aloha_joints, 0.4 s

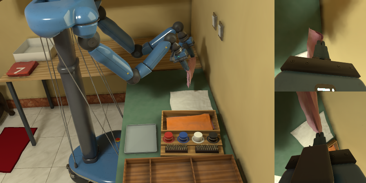R joints -26 31 97 -17 -105 -51, 618 -17 973, 44 -9 -89, 83 -33 44, 2. L joints -4 34 91 4 -99 -106, 690 163 973, 42 -10 -90, 84 -33 43, 2. Torso joints 639. Base. Camera 334 -1510 1798, -2 84 -54, 100 -3 -9
[-0.062, 0.597, 1.582, 0.071, -1.736, -1.843, 0.02, -0.462, 0.536, 1.687, -0.294, -1.837, -0.882, 0.02, 0.639, 0.000, 0.000, 0.000]

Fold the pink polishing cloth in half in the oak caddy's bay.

[-0.063, 0.596, 1.584, 0.068, -1.736, -1.844, 0.00, -0.462, 0.534, 1.690, -0.295, -1.839, -0.882, 0.00, 0.639, 0.000, 0.000, -0.216]
